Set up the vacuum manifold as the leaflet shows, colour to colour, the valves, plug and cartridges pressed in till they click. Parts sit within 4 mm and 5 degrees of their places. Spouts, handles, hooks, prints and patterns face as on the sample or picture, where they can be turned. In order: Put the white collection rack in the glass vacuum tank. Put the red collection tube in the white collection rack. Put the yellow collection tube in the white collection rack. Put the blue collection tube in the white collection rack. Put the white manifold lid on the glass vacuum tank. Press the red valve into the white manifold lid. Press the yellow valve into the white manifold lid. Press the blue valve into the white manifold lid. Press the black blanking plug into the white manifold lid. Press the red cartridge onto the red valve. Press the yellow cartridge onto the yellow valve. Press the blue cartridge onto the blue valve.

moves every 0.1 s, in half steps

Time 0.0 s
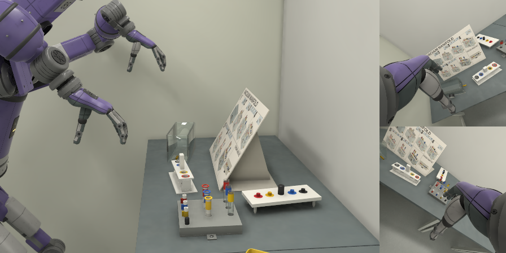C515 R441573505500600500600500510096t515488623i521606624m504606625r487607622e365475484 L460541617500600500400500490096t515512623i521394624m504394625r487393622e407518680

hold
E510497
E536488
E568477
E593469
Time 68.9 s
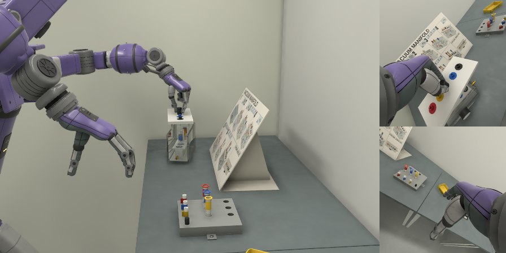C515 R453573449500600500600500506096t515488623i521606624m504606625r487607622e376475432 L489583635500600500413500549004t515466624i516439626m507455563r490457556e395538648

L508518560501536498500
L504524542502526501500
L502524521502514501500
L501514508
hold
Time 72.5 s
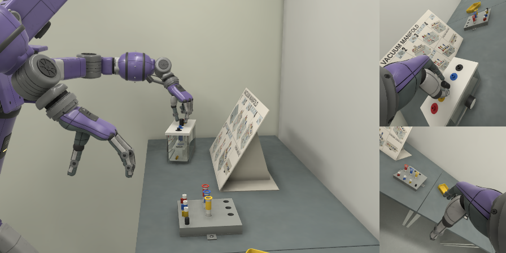C515 R453573449500600500600500506096t515488623i521606624m504606625r487607622e376474432 L490594643500600500422500563016t515474625i515431626m506457574r490460565e402541646

L498462499
L498458499
L500468500
L502482501
hold
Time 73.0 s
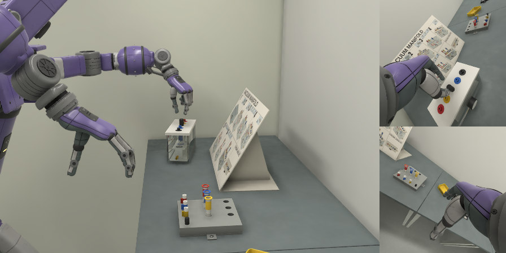C515 R453573449500600500600500506096t515488623i521606624m504606625r487607622e376474432 L490586643500600500422500563016t515474625i515431626m506457574r490460566e402539646

L500500500
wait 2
L500500500t500501500i499499500
Lt500509501i499490501
Lt500522502i499479501
Lt501529500i500469499
Lt501528497
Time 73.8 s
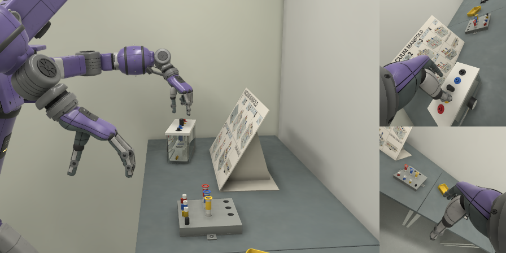C515 R453573449500600500600500506096t515488623i521606624m504606625r487607622e376474432 L490586643500600500422500563046t515494627i514410627m506456574r490460566e402539646

Lt500518496i501484496
hold
Lt500504499
hold
L501500498i500496499
L507498483502502501500
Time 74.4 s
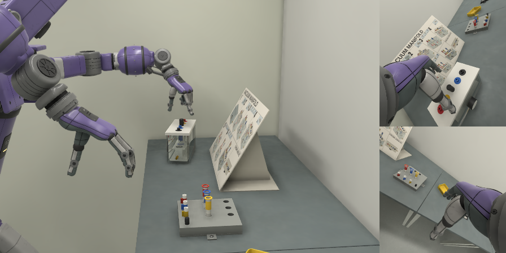C515 R453573449500600500600500506096t515488623i521606624m504606625r487607622e376474432 L490586643500600500422500563071t515512623i515398625m506456574r490460566e402539646

L518494456505508504500
L528488421510512507500
L539480387514516508500
L545472357520520507500
L544464336525520503500e574494450
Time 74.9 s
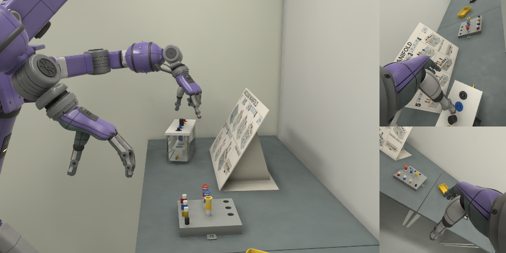C515 R453573449500600500600500506096t515488623i521606624m504606625r487607622e376474432 L497583623495599509430490570072t515513623i515395624m506456574r490460566e414537640

L538454320528518496500e579498439
L532446305528516486500e583494427
L520434304525512476500e579490419
L506422299519508467500e571488413
Re500500500 L491416302511504461500e564488410
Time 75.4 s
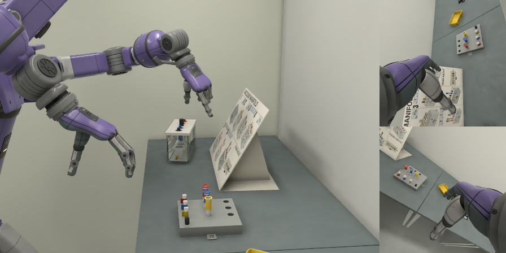C515 R453573449500600500600500506096t515488623i521606624m504606625r487607622e376475431 L506565567514593535438480576072t515512623i515395624m506456574r490460566e436534619

L478416320501502458500e552488412
L466416336492504460500e542494419
L461422367486502465500e530492428
L461440397486502472500e520494445
L468454422487502478500e514496458
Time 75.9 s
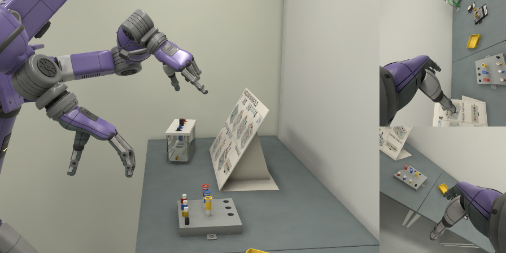C515 R453573449500600500600500506096t515488623i521606624m504606625r487607622e376475432 L499544526545584529437507577072t515512623i515395624m506456574r490460566e446532598

L481474459492502487500e508502476
L493490485e502500494
L500500497
hold
L500500500
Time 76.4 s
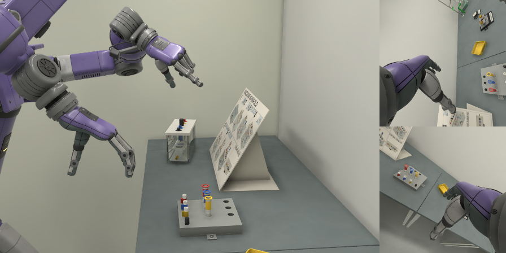C515 R453573449500600500600500506096t515488623i521606624m504606625r487607622e376475431 L497540520550583526438514577072t515512623i515395624m506456574r490460566e447531595

Lt500493502i500502501
L500506503t500487502i500507502
L499514502t500485500i500511501
L500524500t500488497i500512501
L501532498t500491492i500508499
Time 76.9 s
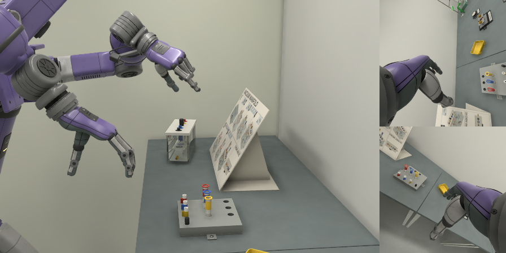C515 R453573449500600500600500506096t515488623i521606624m504606625r487607622e376475431 L497544520550583526438513577048t515495623i515408626m506456574r490460566e447533595

L500544500t500489485i500509490
L500554500t501490486i500510485
L500560500t501490490i501510484
L500566500t501490495i501510490
L500566500498500499500i501510496
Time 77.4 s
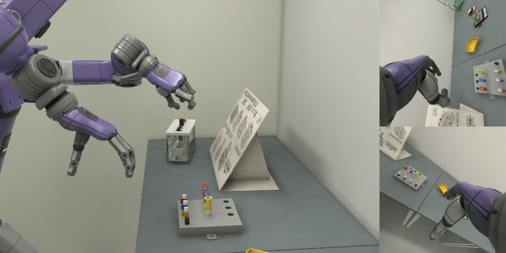C515 R453573449500600500600500506096t515488623i521606624m504606625r487607622e376475431 L497560520550583526438514577023t517479607i516425608m506456574r490460566e447542597

L500568500i501510499
L500566500t501494500i501505500e494534508
L500568500i501505500e492532507
L500566500t499503500i500502499m500500499r500500499e492534504
L500566500t500504500i500501500m500500499
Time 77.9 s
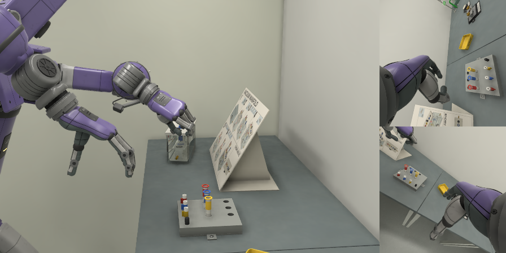C515 R453573449500600500600500506096t515488623i521606624m504606625r487607622e376475431 L497578520550583525438514577015t517475606i517434607m506457574r490460566e445552599

L500566500t500499500i500501500m500500501
L500566500m500500501
L500566500t500496500r500500501
L498568499t500498499i500504499m500500499r500501500
L498564499t500499500i500501500m500500499r500500501e490528500
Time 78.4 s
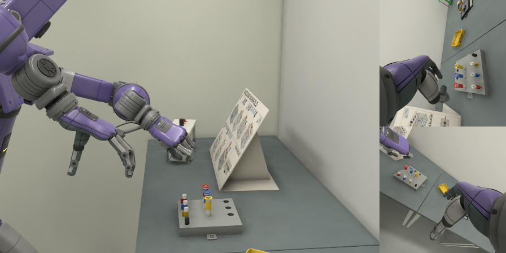C515 R453573449500600500600500506096t515488623i521606624m504606625r487607622e376475432 L497595520550583525438514577012t517472606i518435607m506457574r490460566e442563600

L498566499t500499500i500502500r500500499
L502564501i500499500m500500501r500499500
L500566500499500502500i500499500
L500564500r500500501
L498562499
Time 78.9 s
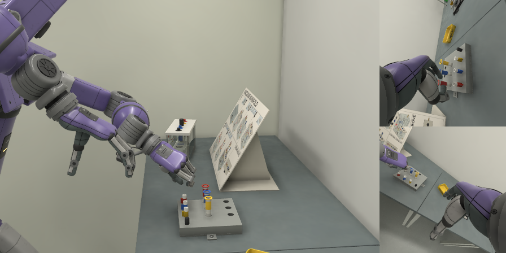C515 R453573449500600500600500506096t515488623i521606624m504606625r487607622e376475432 L497615520550583525438514577010t517471606i518435607m506457575r490459566e438572599

L500554500e489522495
L500546500e494516495
L500534500
L500526500
L500518500
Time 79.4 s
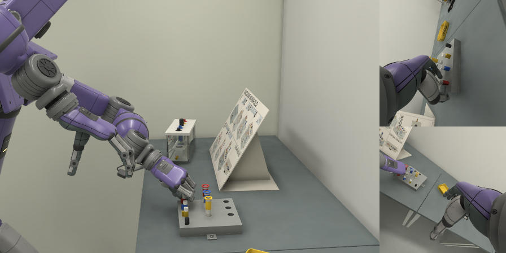C515 R453573449500600500600500506096t515488623i521606624m504606625r487607622e376475432 L496625520550583525438514577010t517471606i518435607m506457575r490460566e436577598

L500512500
L500506500
hold
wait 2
Lt500497500i500502500
Lt500495500i500505500
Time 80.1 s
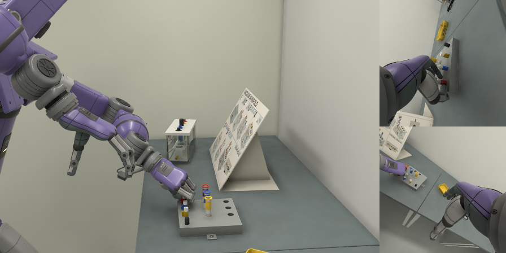C515 R453573449500600500600500506096t515488623i521606624m504606625r487607622e376475432 L497626520550583525438514577009t517470606i518436608m506457574r490460566e436578598

hold
Li500505500
Lt500503500i500505500
Li500505500
Li500505500
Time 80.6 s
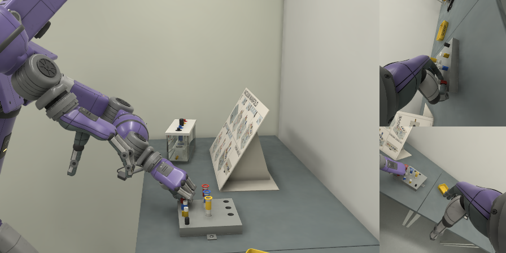C515 R453573449500600500600500506096t515488623i521606624m504606625r487607622e376475432 L497626520550583525438514577005t517470606i518442608m506457574r490460566e436578598

Lt500498499i500501499m500500499r500500499
Lm500499498r500500497
Lt500497499i500501499m500500497
L500500500m500500497r500500497
L500488500
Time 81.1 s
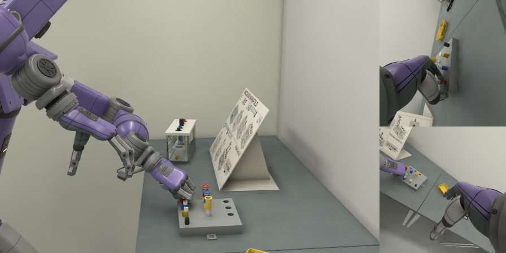C515 R453573449500600500600500506096t515488623i521606624m504606625r487607622e376475432 L496626520550583525438514577003t517467606i518443608m506457570r490460563e436578598

L501472506r500499498
L501456528i500502499
L501446556500502500500m500500499
L499448579500504500500e484454580
L499456593500504500500e473452587
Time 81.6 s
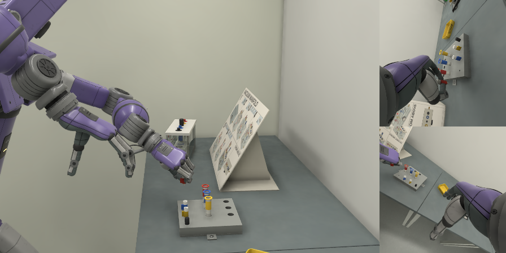C515 R453573449500600500600500506096t515488623i521606624m504606625r487607622e376475432 L496613533551583524439514578002t517467606i518443608m506457569r490459561e434571609

L500462602500504500500e459456589
L500470602500504500500e451458583
L500470604500504500500e446454580
L500474604500504500500e441456573
L499474606500504500500e437454568
